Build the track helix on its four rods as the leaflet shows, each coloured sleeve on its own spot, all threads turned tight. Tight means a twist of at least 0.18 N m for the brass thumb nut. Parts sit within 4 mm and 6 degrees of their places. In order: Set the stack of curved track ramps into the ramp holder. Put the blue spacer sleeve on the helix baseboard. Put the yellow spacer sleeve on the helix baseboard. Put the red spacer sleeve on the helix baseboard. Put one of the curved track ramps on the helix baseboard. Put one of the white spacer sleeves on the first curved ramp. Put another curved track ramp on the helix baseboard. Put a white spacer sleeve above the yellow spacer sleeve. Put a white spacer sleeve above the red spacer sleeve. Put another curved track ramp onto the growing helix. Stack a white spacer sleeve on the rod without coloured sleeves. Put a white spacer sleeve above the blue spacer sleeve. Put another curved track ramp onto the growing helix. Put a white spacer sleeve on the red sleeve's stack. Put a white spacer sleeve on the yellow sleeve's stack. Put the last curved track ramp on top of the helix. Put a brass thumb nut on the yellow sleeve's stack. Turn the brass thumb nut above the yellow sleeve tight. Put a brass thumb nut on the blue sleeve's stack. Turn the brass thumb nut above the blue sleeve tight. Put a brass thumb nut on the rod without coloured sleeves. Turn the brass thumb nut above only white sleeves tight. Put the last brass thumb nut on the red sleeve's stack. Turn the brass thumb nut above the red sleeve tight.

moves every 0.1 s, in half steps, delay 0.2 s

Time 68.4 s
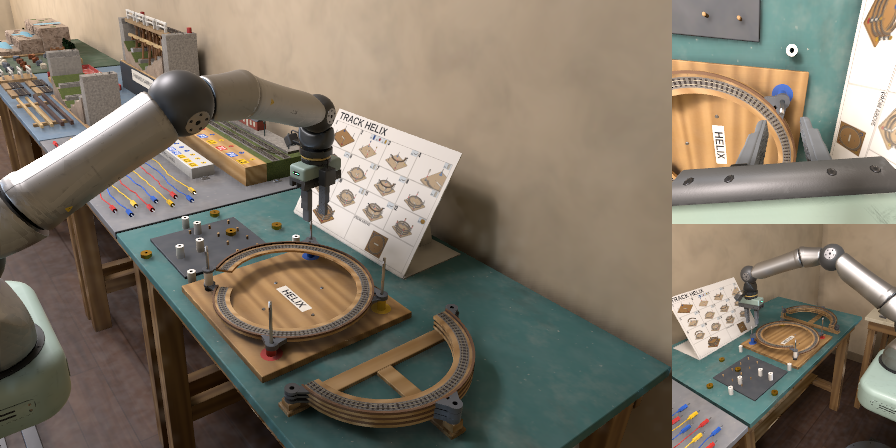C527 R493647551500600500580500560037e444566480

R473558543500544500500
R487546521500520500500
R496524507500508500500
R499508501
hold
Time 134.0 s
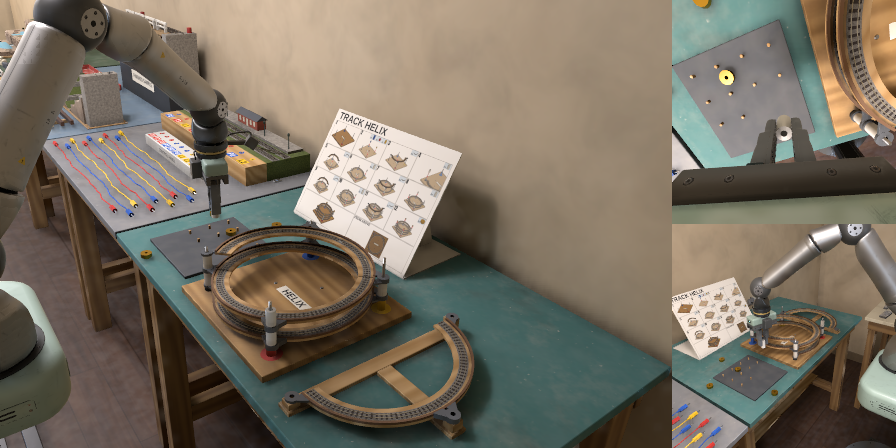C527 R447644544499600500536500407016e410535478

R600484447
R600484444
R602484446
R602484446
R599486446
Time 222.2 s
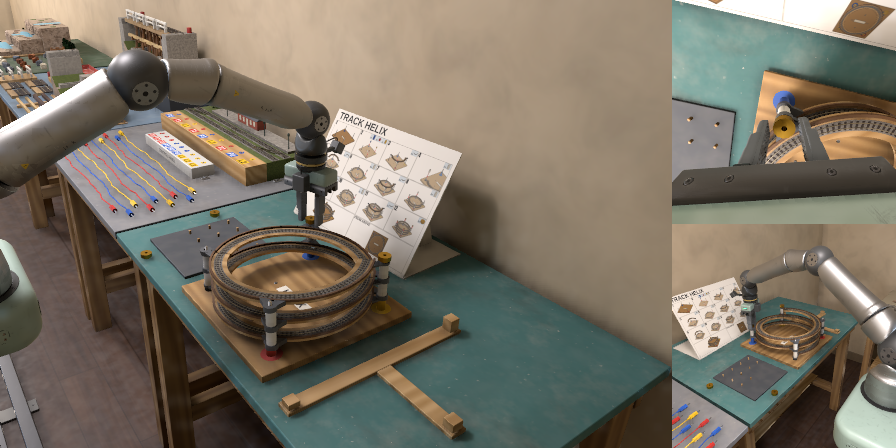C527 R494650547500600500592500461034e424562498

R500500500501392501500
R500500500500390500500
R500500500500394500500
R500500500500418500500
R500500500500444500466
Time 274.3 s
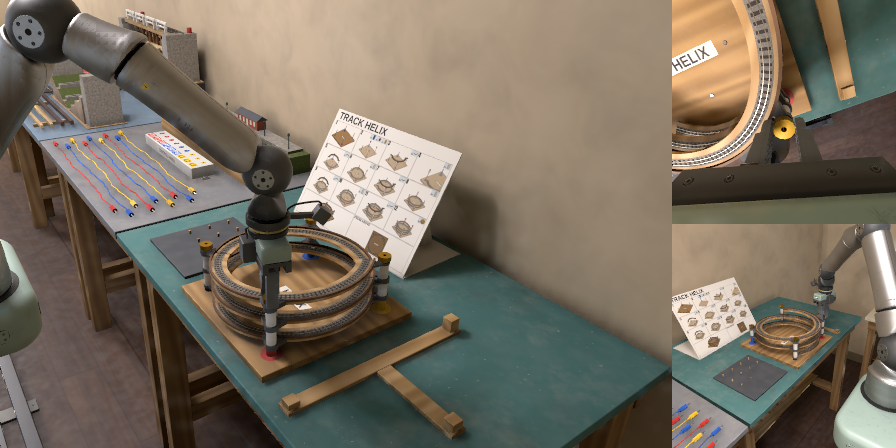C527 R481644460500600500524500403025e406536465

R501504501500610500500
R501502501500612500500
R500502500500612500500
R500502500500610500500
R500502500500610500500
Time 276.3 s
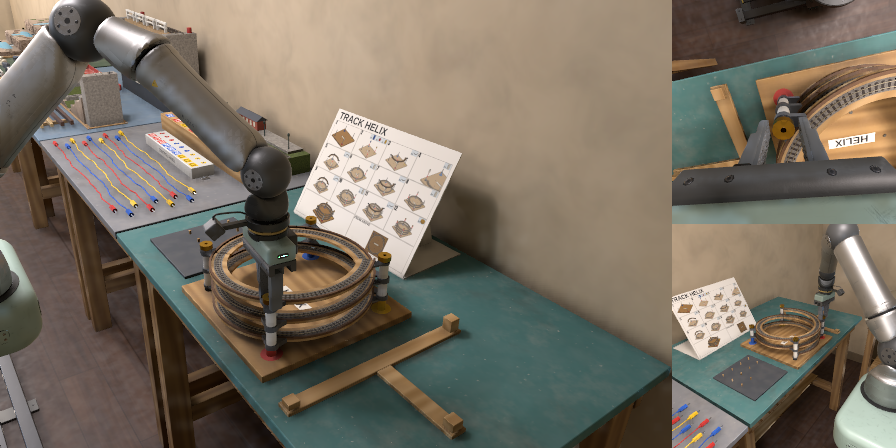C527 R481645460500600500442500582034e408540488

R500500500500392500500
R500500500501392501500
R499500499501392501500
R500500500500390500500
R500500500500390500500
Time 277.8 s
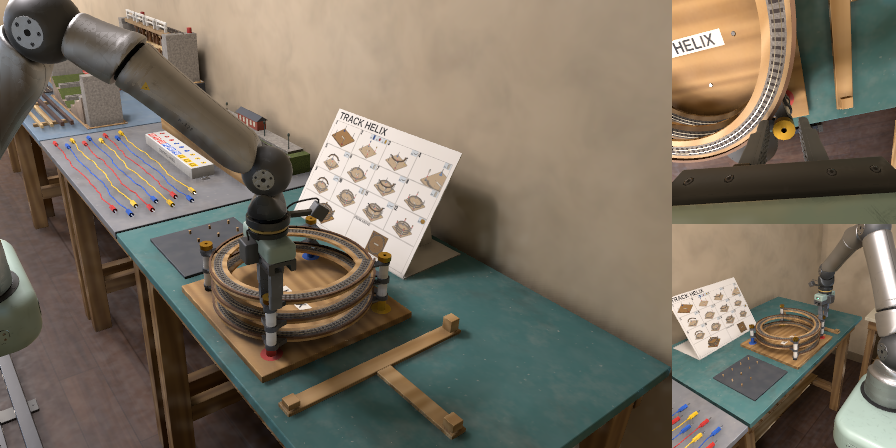C527 R481644460500600500557500418034e406536462

R500500500500392500500
R500500500500392500500
R500500500500392500500
R500500500500396500500
R500500500501420501500
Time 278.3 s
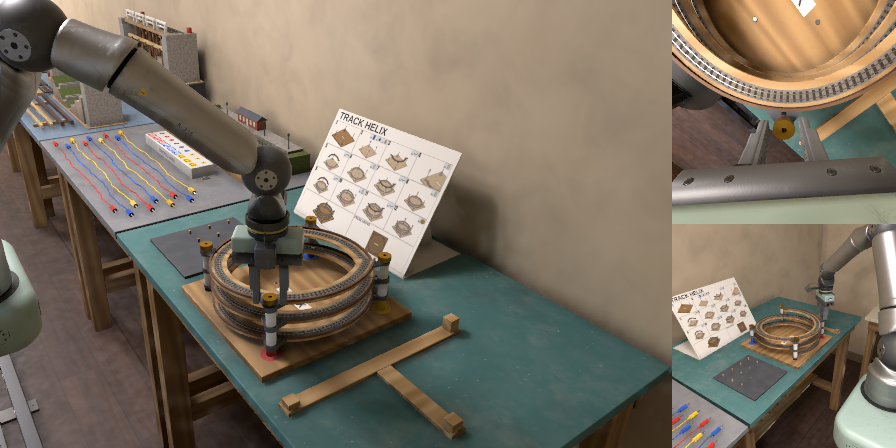C527 R481644460500600500598500518034e405537451

R500500500501450501500
R500500500500476500500
hold
hold
R500500500500500500466
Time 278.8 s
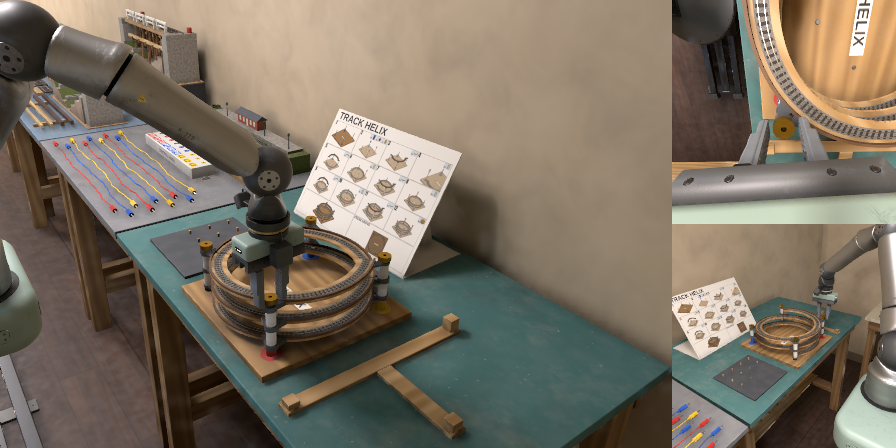C527 R481644460500600500575500566033e405538448

hold
hold
hold
hold
hold
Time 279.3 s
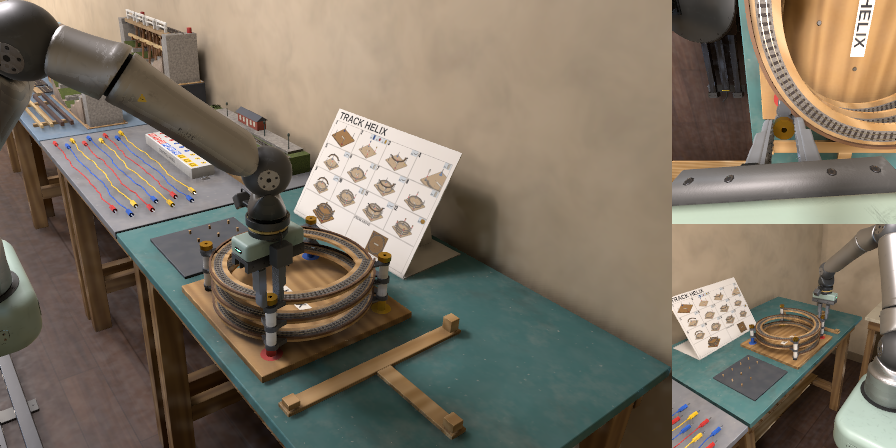C527 R481644460500600500575500566023e405538448

R500500500500548500500
R500500500500594500500
R500500500500608500500
R500500500500608500500
R500500500500608500500
R500500500500608500500
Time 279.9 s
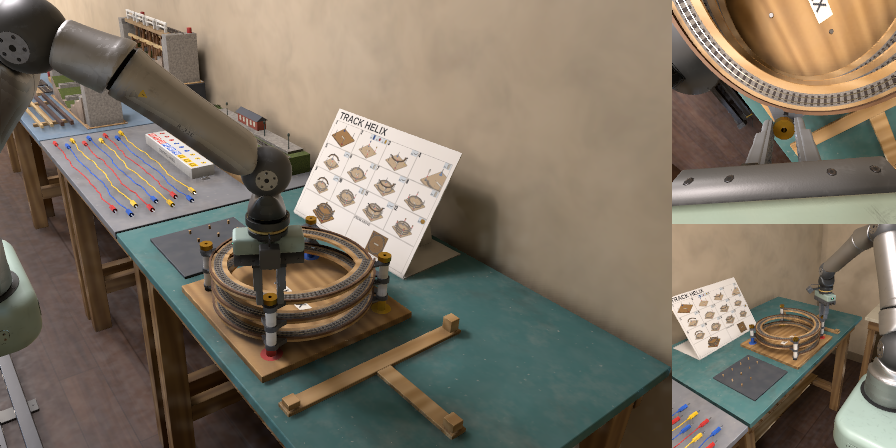C527 R481644460500600500600500496023e405537454

R500500500499608501500
R500500500499610501500
R500500500500610500500
R500500500500608500500
R500500500500608500500
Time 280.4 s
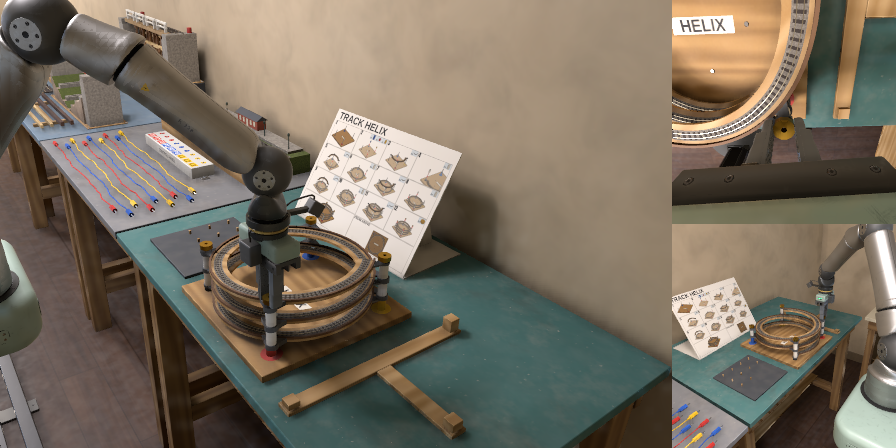C527 R481644460500600500546500411023e406536463

R500500500500608500500
R500500500500608500500e503502524
R500500500500610500500
R500500500500610500500
R500500500500608500500
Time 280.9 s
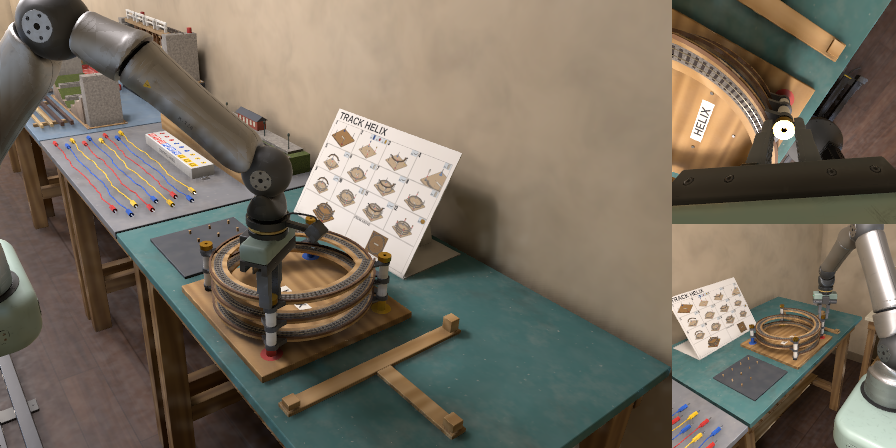C527 R481644460500600500447500415023e406536471

R500500500500608500500
R500500500500610500500
R500500500500610500500
R500500500500608500500
R500500500500608500500
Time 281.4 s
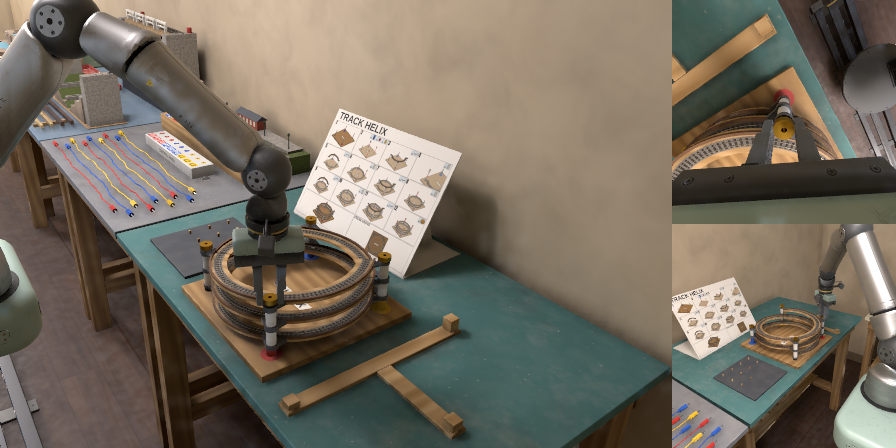C527 R481645460500600500400500503023e407537480

R501500501500610500500
R501500501500610500500
R501500501500604500500
R501500501500578500500
R501500501500550500511
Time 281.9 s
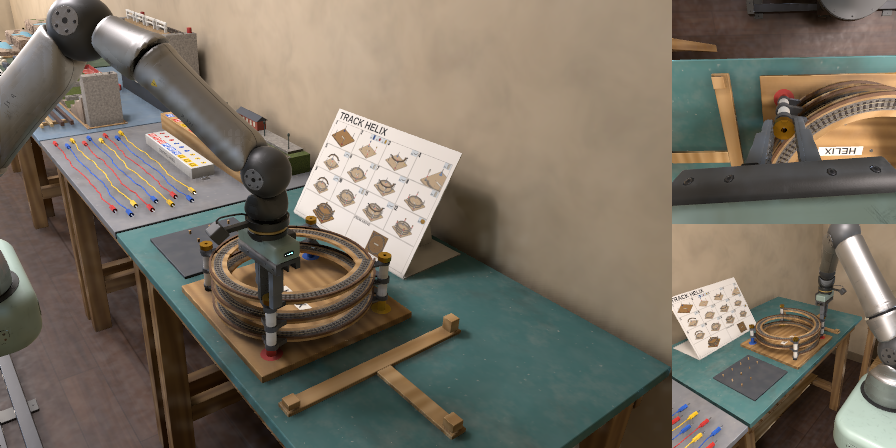C527 R481645460500600500451500587023e409540490

R501500501500526500500
hold
hold
R499500499500490500500
R499500499500452500500
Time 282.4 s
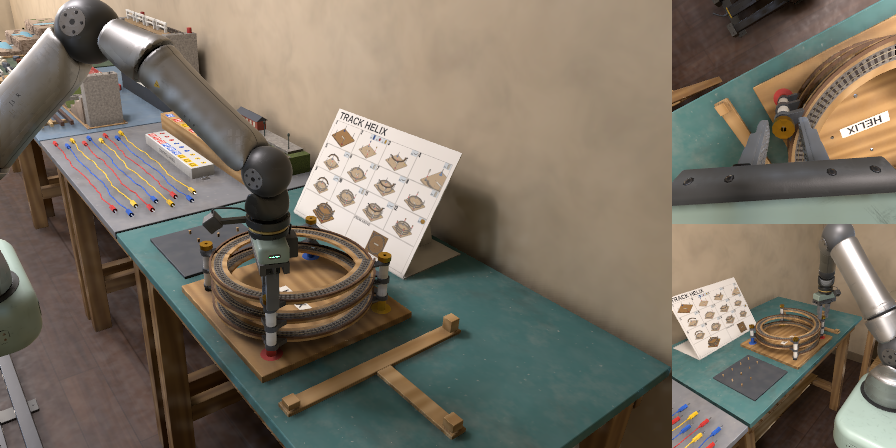C527 R481645460500600500474500596034e409542492

R500500500500412500500
R500500500500396500500
R500500500500392500500
R500500500501390501500
R500500500500390500500e497490458
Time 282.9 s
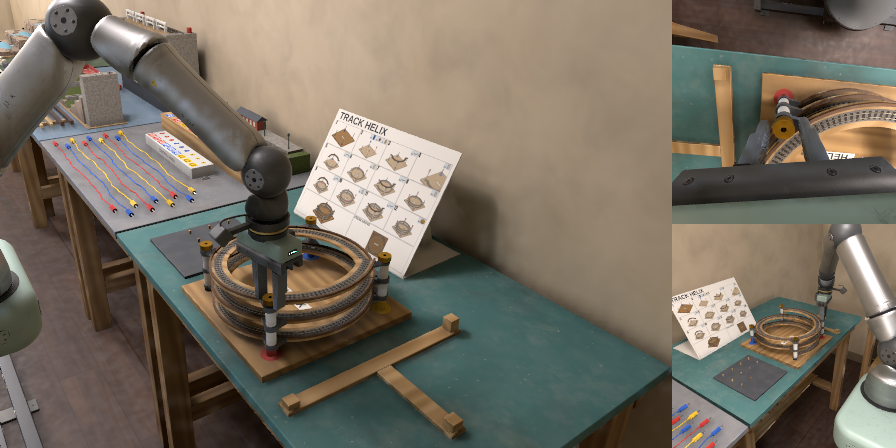C527 R481645460500600500420500560034e408539487

R500500500500392500500
R499498499500392500500
R500500500500392500500
R500500500500392500500
R501500499500390500500
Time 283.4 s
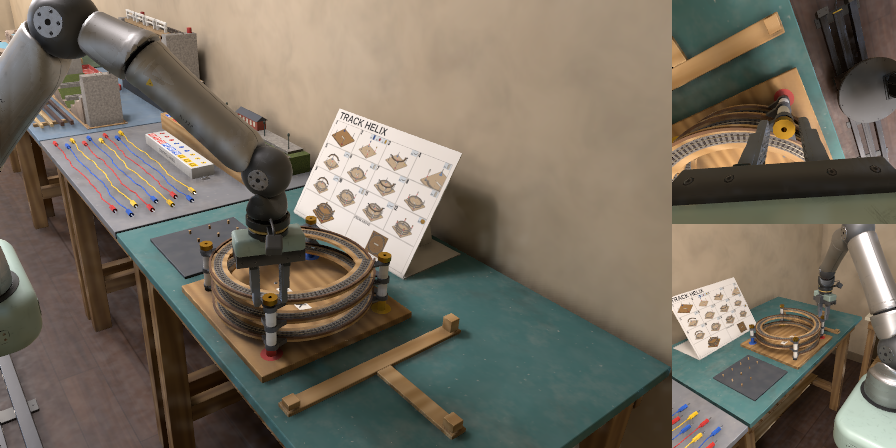C527 R481645460500600500413500452034e407536475

R500500500500390500500
R500500500500392500500
R500500500500392500500
R500500500500392500500
R500500500499392501500
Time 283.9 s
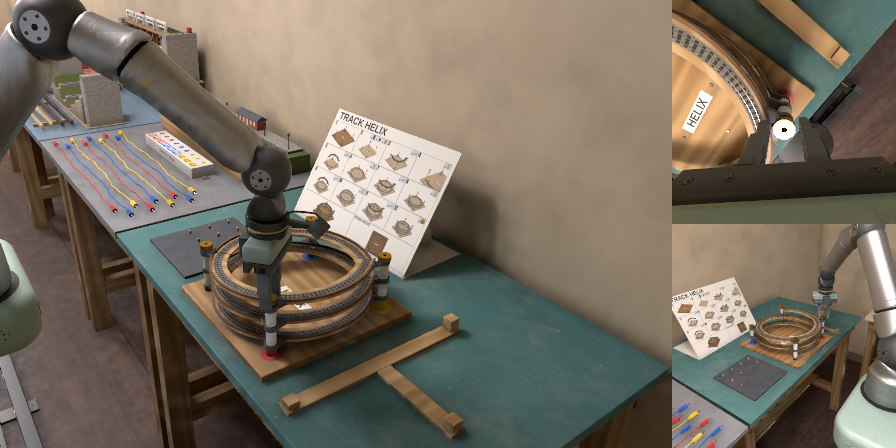C527 R481645460500600500488500401034e406536469

R500500500499392501500
R500500500501390501500
R500500500501390501500
R500500500500392500500
R500500500500392500500
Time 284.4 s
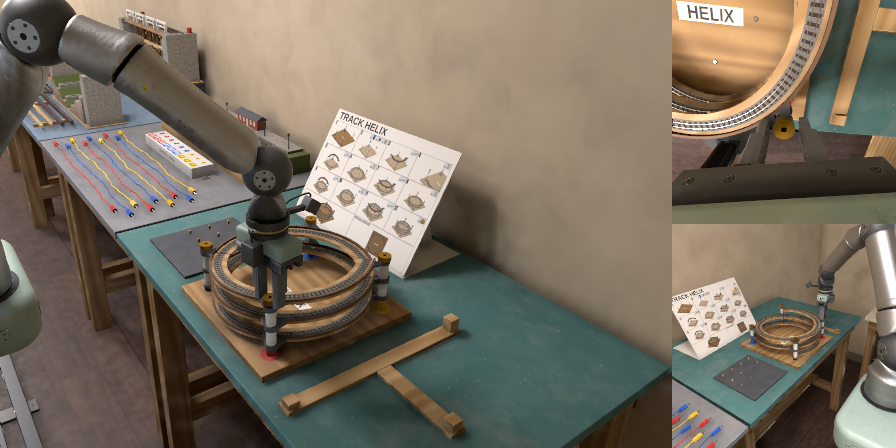C527 R481644460500600500580500440034e406536460

R500500500500392500500
R500500500500392500500
R500500500500390500500
R500500500500392500500e497510458
R500500500501396501500
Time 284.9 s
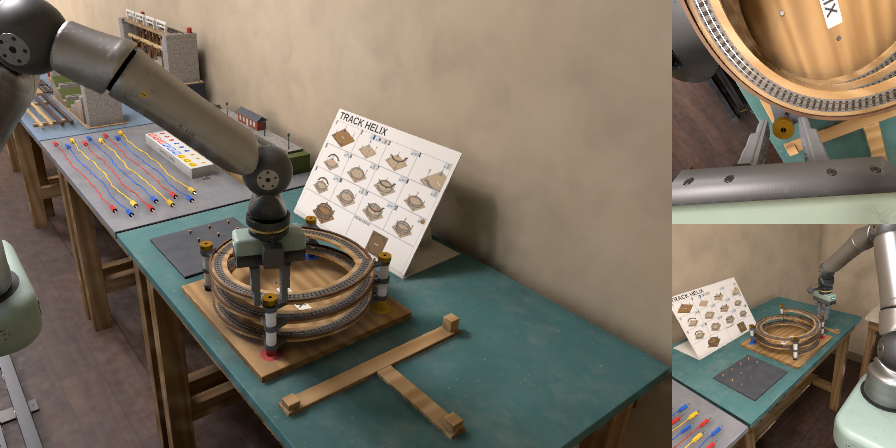C527 R481644460500600499588500548034e405538450

R500498500503422500500
R500500500501452499500
R500500500500478500500
hold
R500500500500500500500
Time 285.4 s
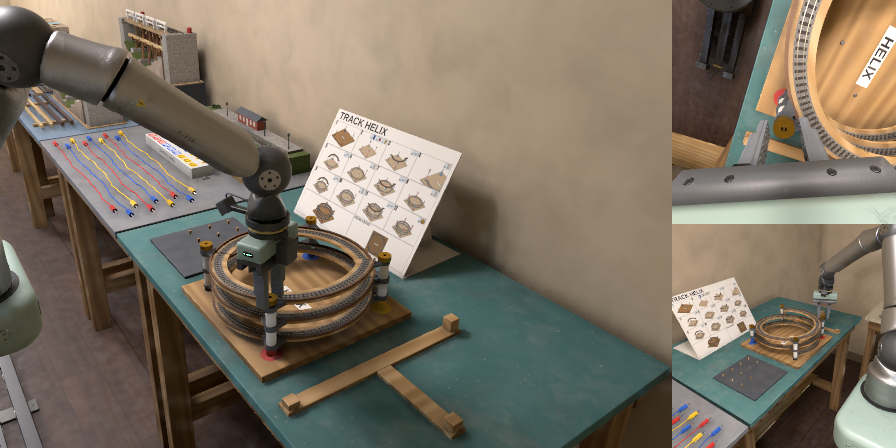C527 R481644460500600500544500590034e405539443

R500500500500500500466
R500500500
hold
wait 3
R500500500500548500500
R500500500500594500500
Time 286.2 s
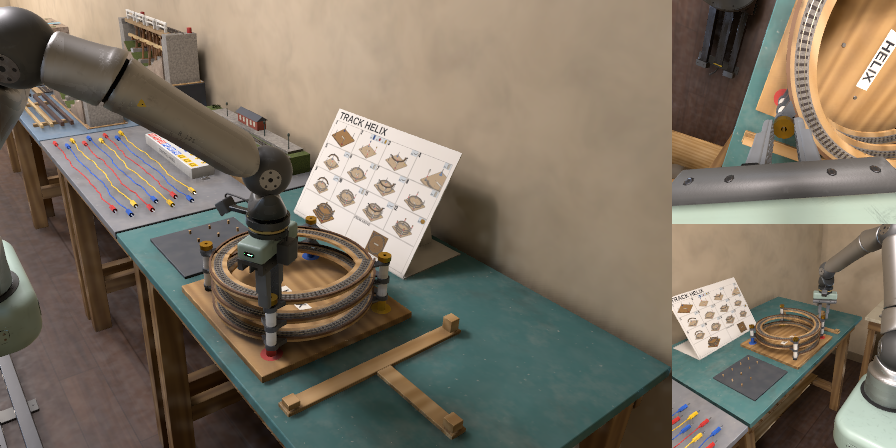C527 R481644460500600500543500590023e405540443

R500500500500608500500
R500500500500608500500
R500500500500608500500
R500500500500608500500
R500500500499610501500
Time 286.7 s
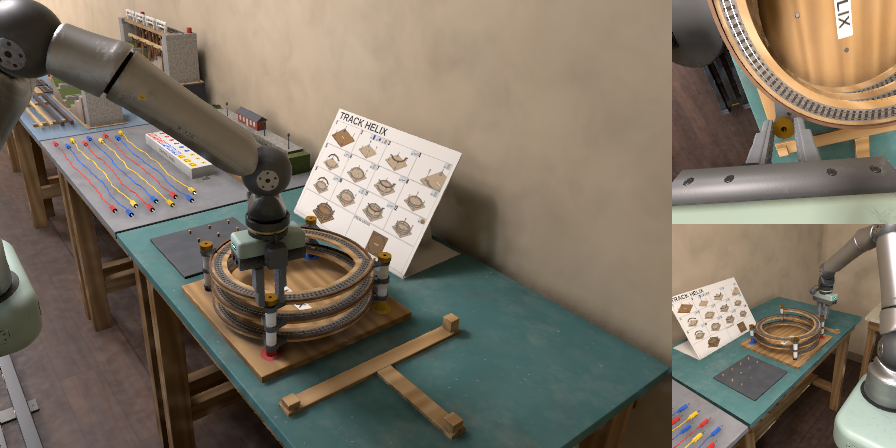C527 R481644460500600500597500525023e405537452

R500500500499610501500
R500500500500608500500
R500500500500608500500
R500500500500610500500
R500500500499610501500
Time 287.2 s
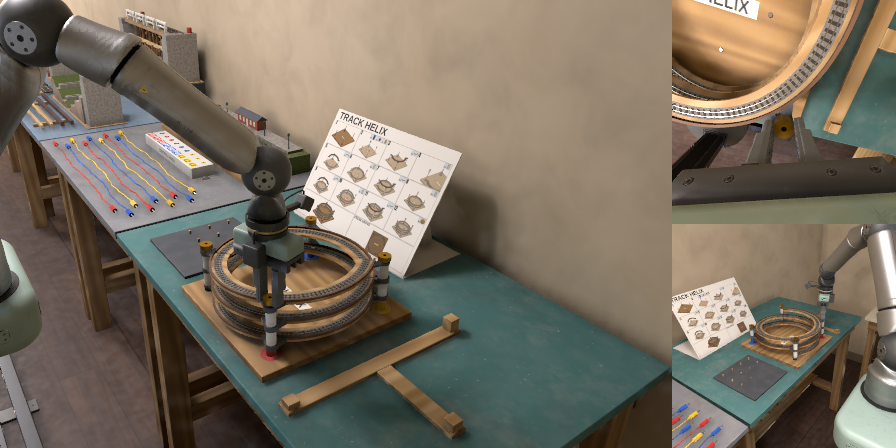C527 R481644460500600500570500429023e405536461

R500500500499608501500
R500500500500608500500
R500502500500608500500
R500502500500608500500
R500502500500610500500
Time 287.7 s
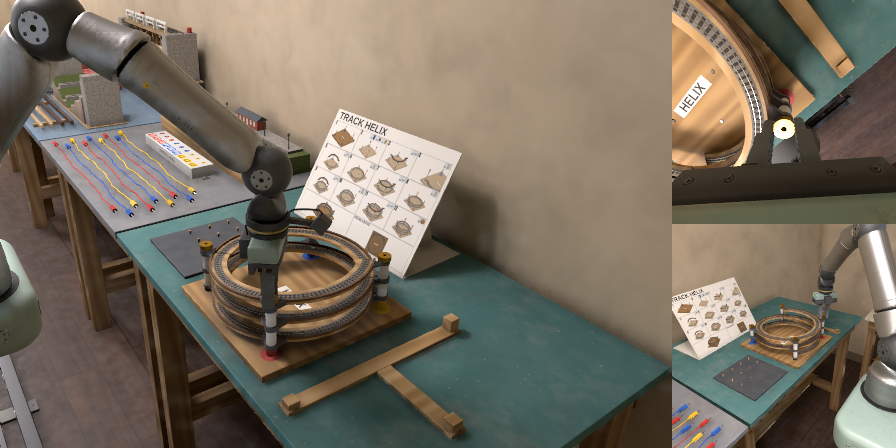C527 R481644460500600500484500401023e406536468

R500502500500610500500
R500502500500608500500
R500502500499608501500
R500502500499608501500
R500502500500610500500e503506527
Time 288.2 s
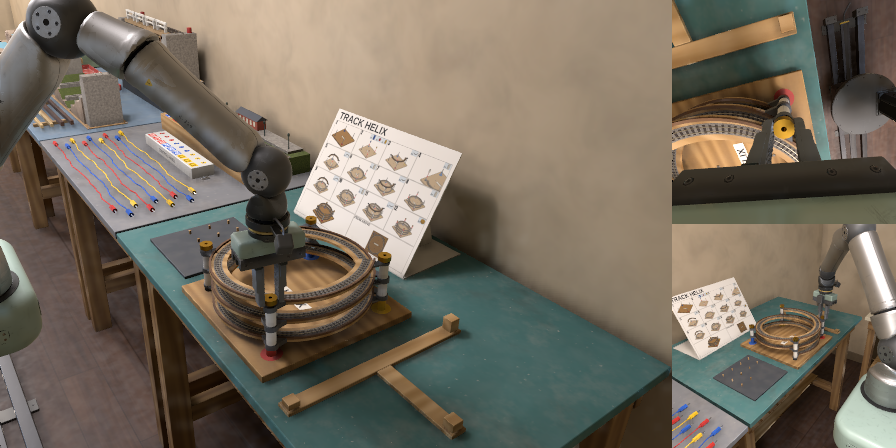C527 R481644460500600500404500473023e407537479

R500502500500610500500
R500502500500608500500
R500502500500608500500
R500502500500604500500
R500502500500578500500
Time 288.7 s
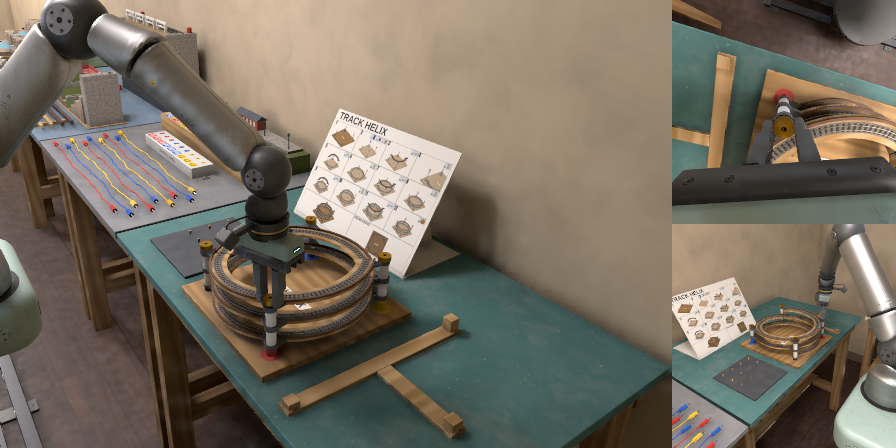C527 R481644460500600500422500562023e408539485

R500502500500548500511
R500502500500522500500
R500500500500506500500
hold
R500500500500492500500
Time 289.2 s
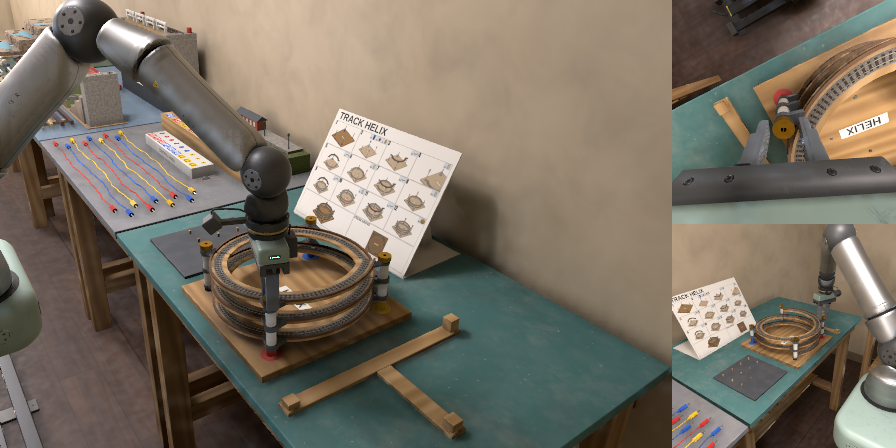C527 R481645460501600500473500596034e409541491

R500500500500452500500
R500500500500412500500
R500500500500394500500
R500500500500392500500
R500498500500392500500
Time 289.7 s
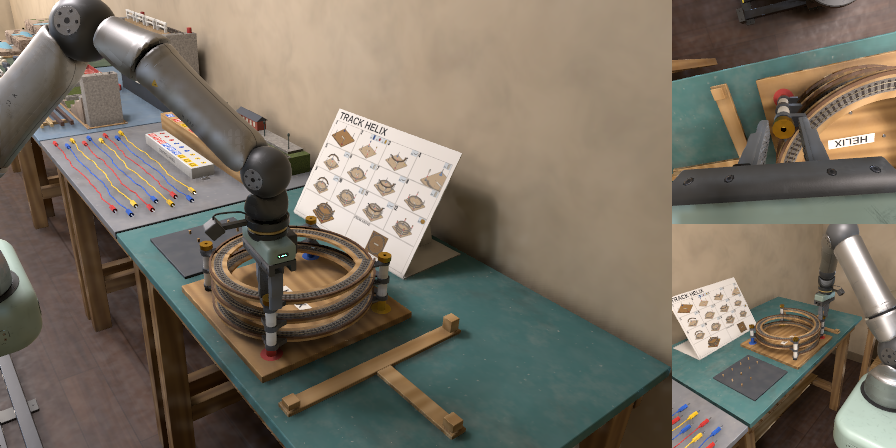C527 R481645460500600500442500581034e408540488

R500500500500392500500
R500500500500390500500
R500500500500390500500
R500500500500392500500
R500500500500392500500
